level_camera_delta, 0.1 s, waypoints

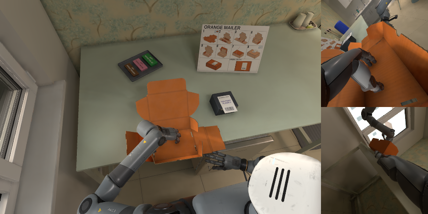R 323 1036 317, -61 70 37, -75 -66 3, 26, tips 58 103 74, 33 139 102, 6 153 101, -22 144 97. L 58 919 382, 0 100 7, -97 1 -26, 68, tips 16 -4 123, 27 -88 125, 6 -89 125, -16 -89 121. Base. Camera 1938, 1 84 55, 100 -2 0

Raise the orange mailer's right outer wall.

R510480500499500486501t501500500i500505494m500500500r500500500 L498512500499500501498t500498500i500500501m500501500r500500500 B500500500
